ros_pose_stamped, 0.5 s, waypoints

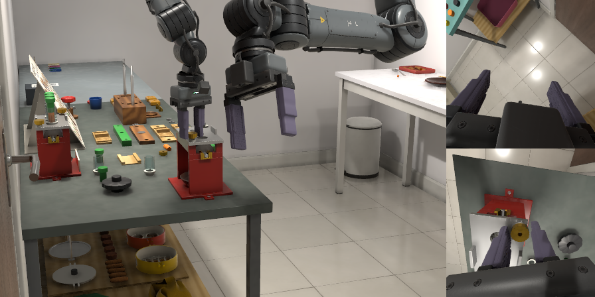R 311 -110 173, 0 0 -100, 100 4 0, 34. L 527 493 327, 18 44 -88, 29 -88 -37, 94. Base. Camera 1136 1326 593, -52 -81 -27, -84 54 0
right_pose: {position: {x: 0.3111, y: -0.1098, z: 0.1734}, orientation: {x: 0.694, y: 0.720, z: 0.001, w: 0.000}}
right_gripper: {position: 0.0340}
left_pose: {position: {x: 0.5270, y: 0.4928, z: 0.3268}, orientation: {x: -0.962, y: -0.127, z: -0.120, w: 0.211}}
left_gripper: {position: 0.0940}
base: {forward: 0.0000, left: 0.0000, turn_left: 0.000}

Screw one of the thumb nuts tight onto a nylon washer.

right_pose: {position: {x: 0.3106, y: -0.1088, z: 0.1737}, orientation: {x: 0.499, y: 0.867, z: 0.000, w: 0.000}}
right_gripper: {position: 0.0000}
left_pose: {position: {x: 0.5273, y: 0.4927, z: 0.3273}, orientation: {x: -0.962, y: -0.127, z: -0.120, w: 0.211}}
